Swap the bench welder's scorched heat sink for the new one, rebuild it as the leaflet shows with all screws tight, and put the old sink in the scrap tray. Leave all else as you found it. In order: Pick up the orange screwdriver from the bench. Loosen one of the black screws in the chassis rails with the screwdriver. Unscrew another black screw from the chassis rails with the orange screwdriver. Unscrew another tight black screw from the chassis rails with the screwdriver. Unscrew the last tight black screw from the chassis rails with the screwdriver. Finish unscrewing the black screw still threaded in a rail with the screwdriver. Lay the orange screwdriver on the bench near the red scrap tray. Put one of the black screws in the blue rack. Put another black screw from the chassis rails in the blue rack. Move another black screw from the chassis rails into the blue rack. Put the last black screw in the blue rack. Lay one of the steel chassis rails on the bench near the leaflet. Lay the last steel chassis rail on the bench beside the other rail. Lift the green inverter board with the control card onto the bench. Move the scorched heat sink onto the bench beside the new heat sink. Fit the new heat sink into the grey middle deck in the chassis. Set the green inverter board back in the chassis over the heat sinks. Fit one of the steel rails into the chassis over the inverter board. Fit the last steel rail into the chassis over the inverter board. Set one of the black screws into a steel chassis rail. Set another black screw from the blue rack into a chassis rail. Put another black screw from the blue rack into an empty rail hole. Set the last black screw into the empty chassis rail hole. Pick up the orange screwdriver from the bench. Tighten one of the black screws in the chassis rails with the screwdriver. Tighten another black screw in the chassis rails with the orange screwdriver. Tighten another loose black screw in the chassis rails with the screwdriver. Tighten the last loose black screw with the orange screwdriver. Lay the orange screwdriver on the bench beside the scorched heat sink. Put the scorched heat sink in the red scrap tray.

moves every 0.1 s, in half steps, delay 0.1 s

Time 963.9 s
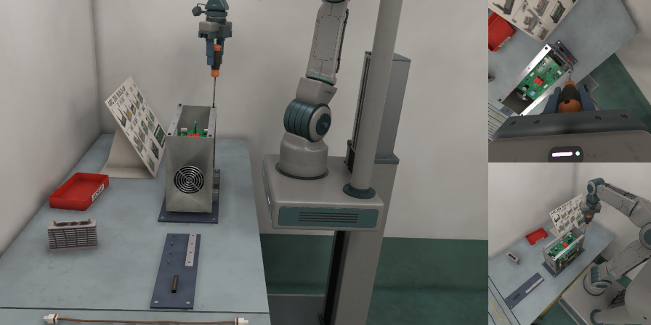C522 R480561610498600501563500577033e566499591

R500504503501518498500
hold
hold
R502504501501516498500
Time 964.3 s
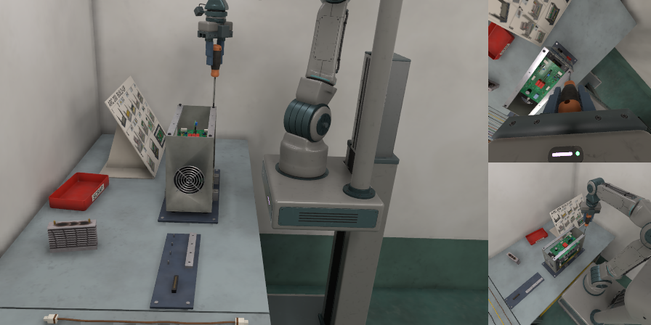C522 R480561610498600501567500575033e566499592

R502502501500524500500
R502502501501518498500
hold
hold
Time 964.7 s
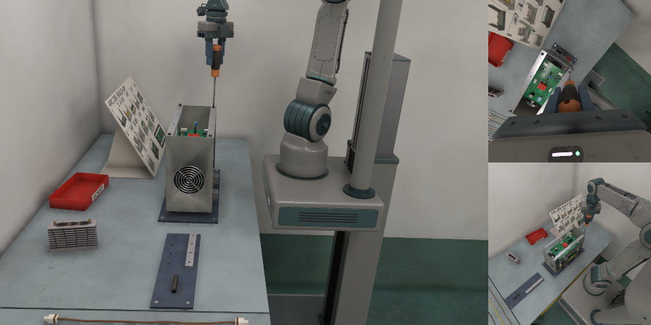C522 R480561610498600501574500567033e566499591

hold
R502502501500516500500e500500503
R502502501501524498500e501502508
R499502502501518498500
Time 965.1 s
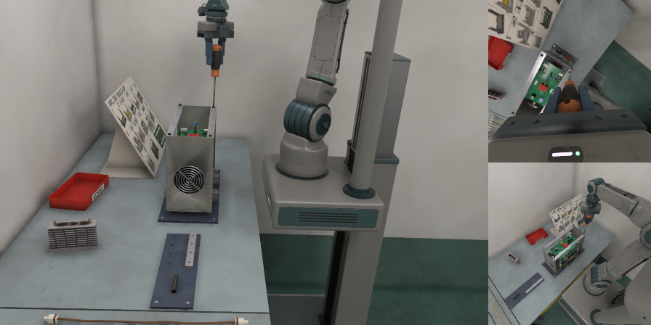C522 R480561610498600502579500561033e566499592

hold
hold
hold
R502502501500516500500
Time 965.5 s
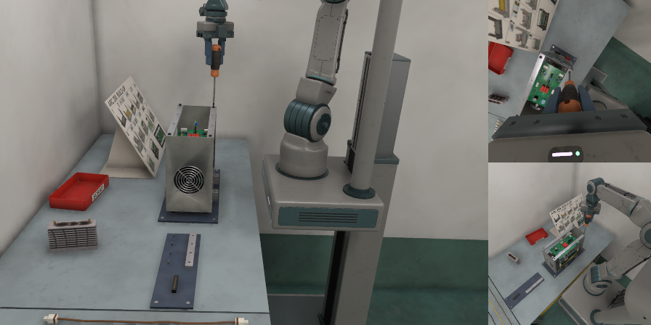C522 R480561610499600501581500558033e565499592

R502502501500524500500
R500502500500518500500
R500502500
hold
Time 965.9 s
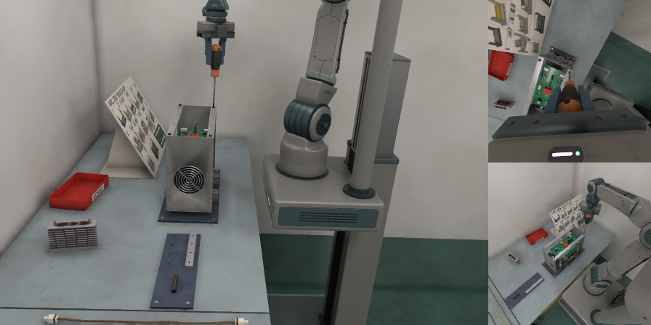C522 R480561610499600502586500551033e565499591

hold
R500502500501516498500e499500504
R500502500501524498500e500502510
R499502502500518500500
R500502503500510500500
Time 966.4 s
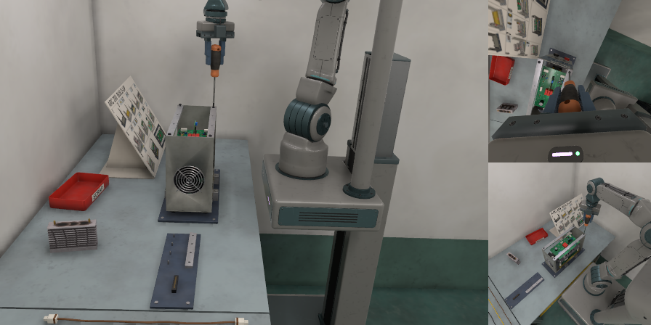C522 R480561610499600502591500542033e566499592

hold
hold
R500502500500514500500
R500502500500524500500
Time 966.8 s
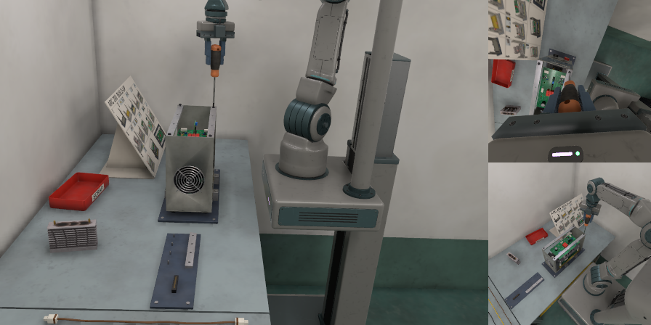C522 R480561610499600502592500540033e566499592

R500502500500520500500
hold
hold
R500502500500514500500e502502504
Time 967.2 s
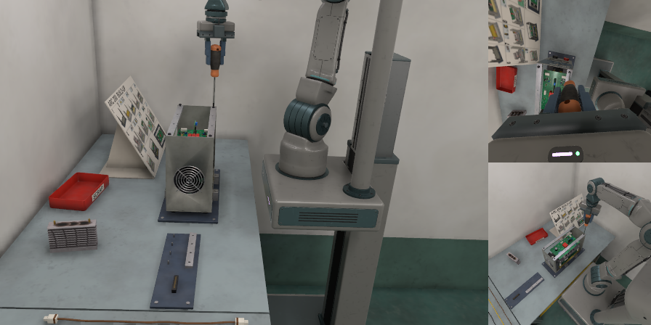C522 R480561611499600502595500531033e565499591

R500502500500524500500e503504510
R500502500500520500500
hold
R500502500
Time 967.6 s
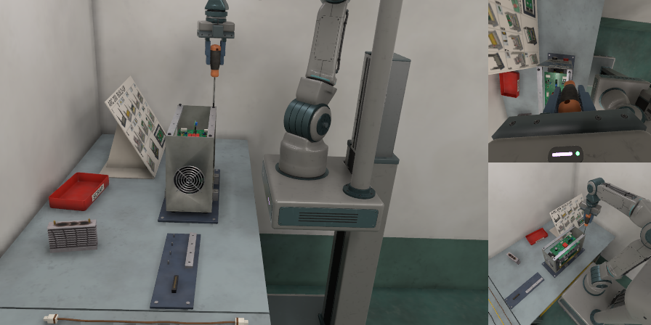C522 R480561610499600502598500521033e566500592

hold
R500502500500504500500
R502502501500514500500
R502502501500524500500
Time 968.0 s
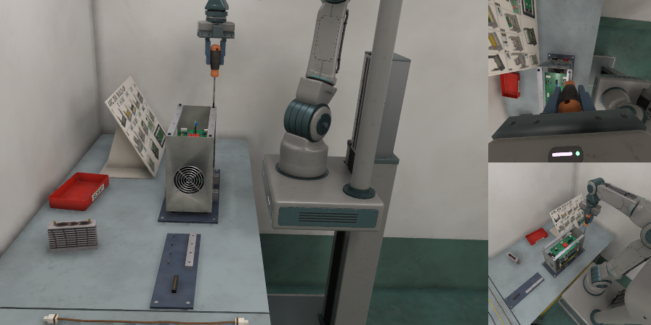C522 R480561610499600502598500518033e566499592

hold
R500502500501510498500
hold
hold
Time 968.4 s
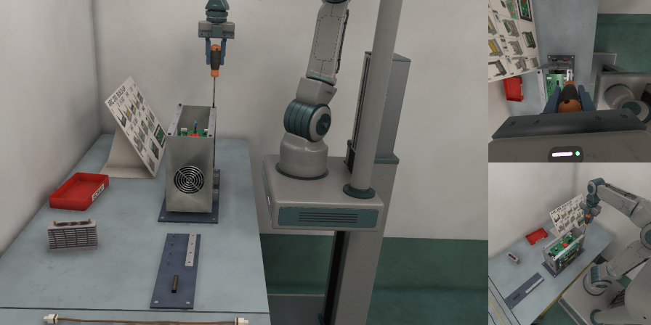C522 R480561610499600502599500513033e566499591

hold
R499500502500502500500
R499500502500498500500
R499500502500498500500
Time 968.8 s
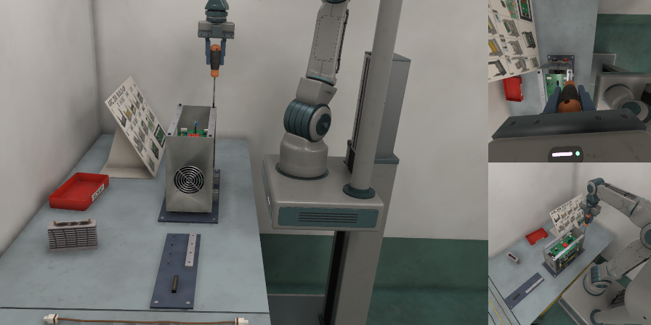C522 R480561610500600502599500514033e566499592

hold
hold
R500494500
R500488500
R500484503
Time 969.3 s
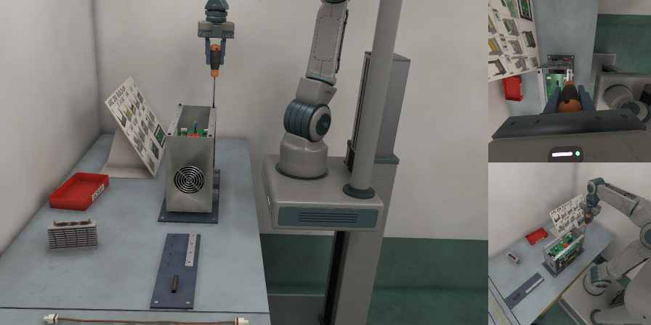C522 R480560611499600502599500514033e566499592

R499486502
R498486499
R498486499
R500486500
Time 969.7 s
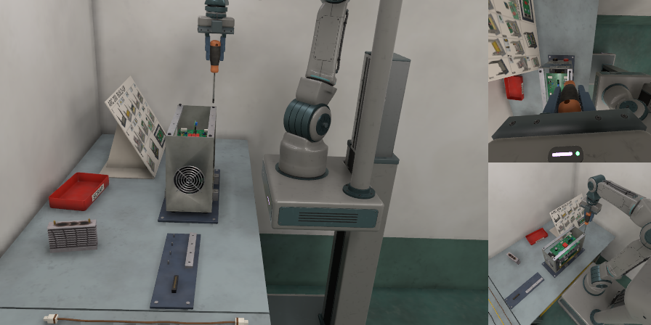C522 R479557611499600502599500514033e566499592

R500486500500492500500
R501490498500456500500
R501496498500418500500e507516548
R502500501500400500500
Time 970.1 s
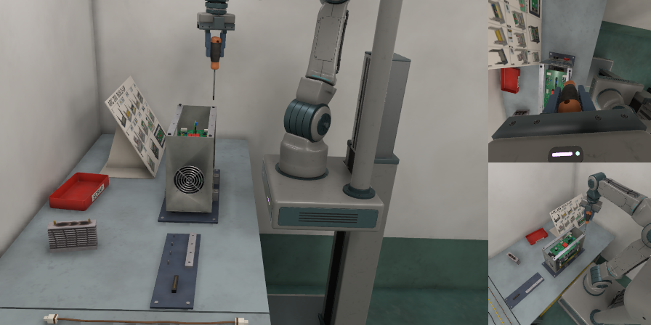C522 R480555610499600502589500545033e567501597

R500500500500398500500
R500500500500398500500
R499500502500398500500
R499500502501398498500
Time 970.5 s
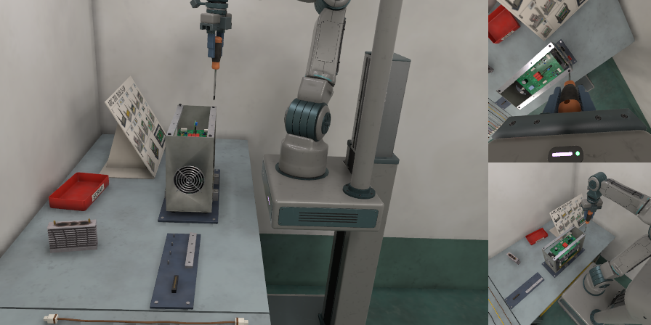C522 R480555611497600501523500597033e567509614

R500498500501398498500
R500498500500398500500
R500500500500398500500e483536550
R500502500500398500500e492514521
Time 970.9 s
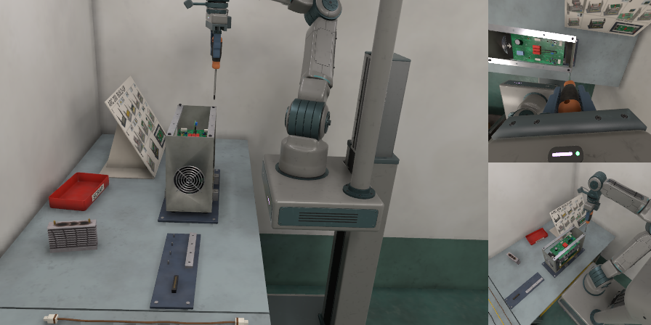C522 R480555611498600499457500590033e563519629

R500500497500398500500e498502503
R501500498500396500500e501500498
R502500501500396500500e501500498
R500500500500398500500e501500498
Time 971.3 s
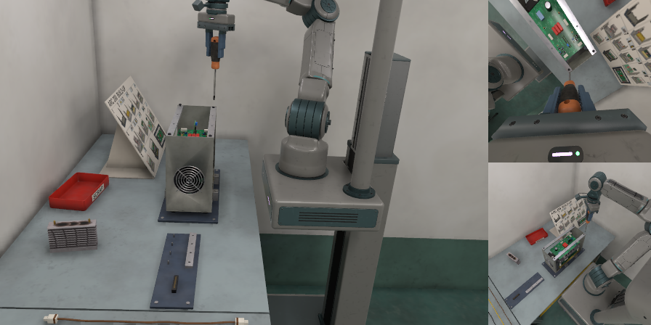C522 R480555611499600498406500533033e563519629

R500500500500398500500e498498499
R500500500500396500500e498498499
R496500499500402500500e497498498
R478500499500424500500e481494496
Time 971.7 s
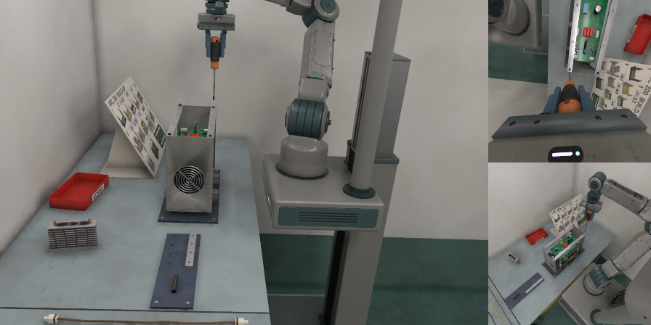C522 R480556612501600498409500459033e563519629

R457500498500448500500
R441502496502460501500
R432502495502462501500
R429500495500462500500
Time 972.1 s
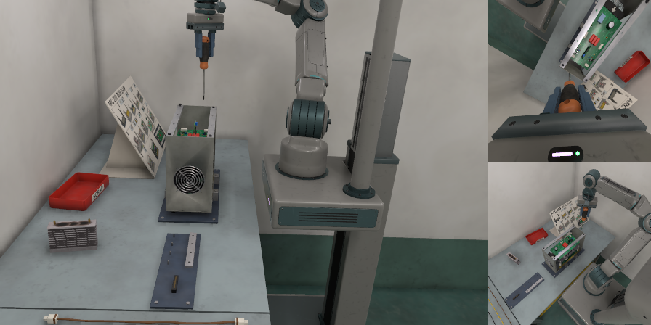C522 R466556611502600499431500428033e550520631

R429500495499462502500e426510503
R436502496499462502500e442498487
R450500493502466501500
R472502497502480501500e475498494
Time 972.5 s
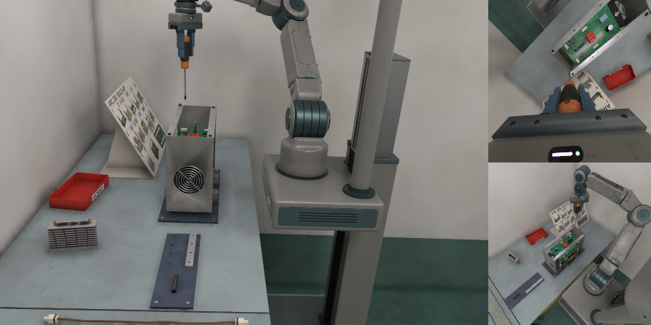C522 R454556609502600499451500413033e536521630

R492506501
R502506501499498502500
R502506501
hold
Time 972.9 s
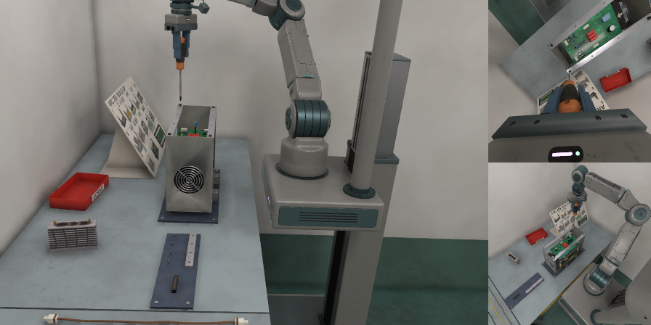C522 R453558610502600499454500411033e536521631

hold
hold
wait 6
R500502497
R498502496
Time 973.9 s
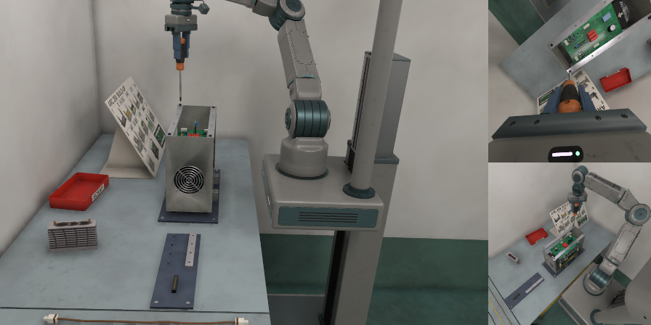C522 R453558610502600499454500411033e536521631

hold
R498500499
R500500500
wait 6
R500502500
R501506498
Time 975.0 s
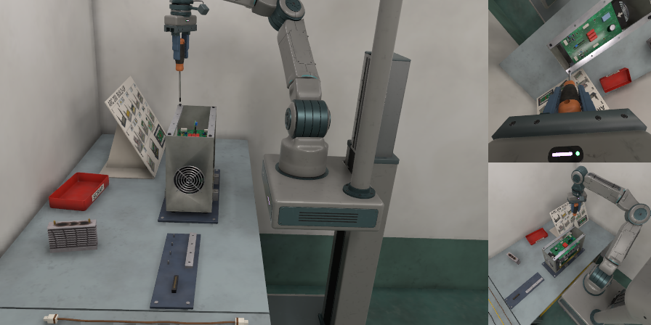C522 R453558609502600499454500411033e536521631

R501508498
R501508498
R501508498
R500506500
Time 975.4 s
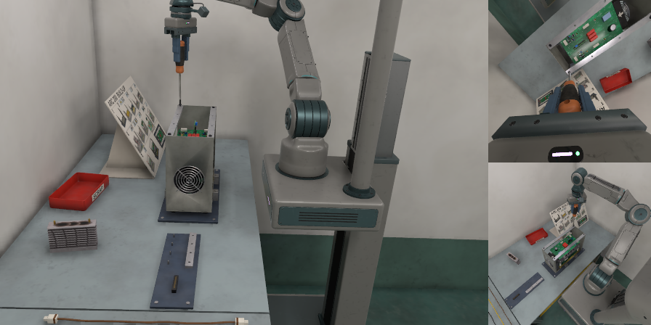C522 R453560609502600499454500411033e536521631

R498504499
hold
hold
hold
